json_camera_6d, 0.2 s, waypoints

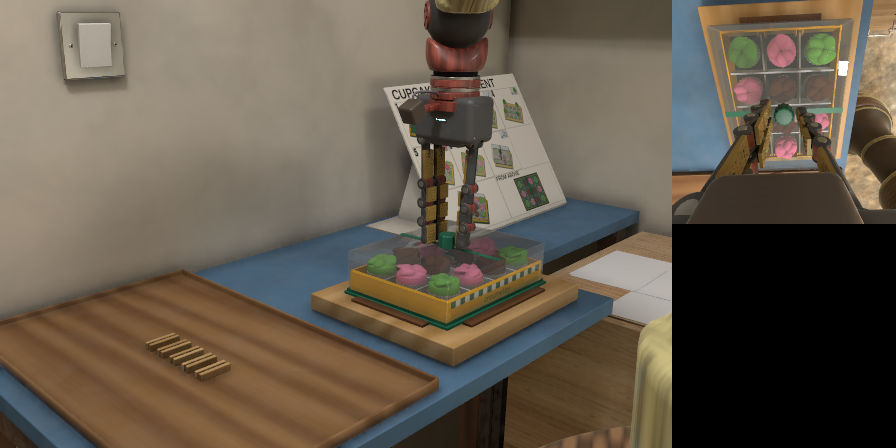R 151 7 985, 0 96 27, 70 19 -69, 34. Camera 393, 0 -96 -28
{"arm": {"position": [0.151, 0.007, 0.985], "rotation": [0.715, -0.190, 0.673, 0.699, 0.195, -0.688], "gripper": 0.034}}

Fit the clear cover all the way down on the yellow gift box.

{"arm": {"position": [0.151, 0.007, 0.985], "rotation": [0.715, -0.191, 0.673, 0.700, 0.196, -0.687], "gripper": 0.038}}
